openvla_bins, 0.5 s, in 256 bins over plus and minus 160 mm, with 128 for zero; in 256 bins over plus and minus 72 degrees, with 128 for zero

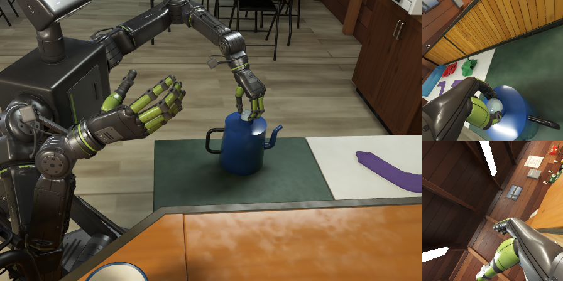R -108 -108 699, 54 -79 30, 71 23 -67, 96, tips 15 -12 123, 21 106 124, 4 106 125, -13 107 122, -28 104 102. L 113 -88 1271, -7 79 61, -70 -47 53, 31, tips 16 -25 124, 23 -70 125, 6 -72 125, -10 -40 63, -21 -39 57. Base. Camera 909, 6 -79 -61

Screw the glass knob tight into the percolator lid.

128 128 128 128 128 128 255 128 128 128 128 128 128 128 128 128 128 128 128 128 128 128 128 129 130 123 197 181 41 128 128 127 128 128 128 128 128 128 128 128 124 128 127 125 128 128 128
